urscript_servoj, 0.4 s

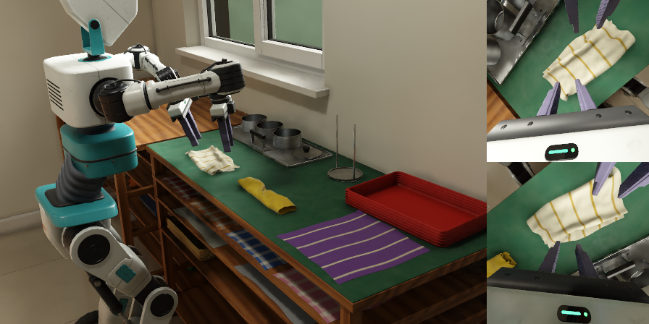R joints 100 26 -103 101 -90 77 -64, 472 -79 70, 13 1 -99, 66 75 10, 39. L joints 92 26 -96 123 69 -87 58, 410 54 72, 35 -2 -94, -62 -75 -22, 38. Torso joints 309. Base. Camera -401 -1705 702, 46 81 -35, 86 -51 -5
servoj([1.7377, 0.4563, -1.7968, 1.7647, -1.5793, 1.3454, -1.1095]) # right
rq_move(176) # right
servoj([1.6097, 0.4462, -1.6751, 2.1453, 1.1980, -1.5128, 1.0051]) # left
rq_move(179) # left
set_torso([0.309])
set_base([0.000, 0.000, 0.0000])

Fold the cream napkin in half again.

servoj([1.7062, 0.3834, -1.7773, 1.6325, -1.5231, 1.3650, -1.4010]) # right
rq_move(168) # right
servoj([1.5633, 0.3925, -1.6450, 2.1375, 1.1680, -1.5401, 1.2583]) # left
rq_move(171) # left
set_base([0.000, 0.000, -0.0002])
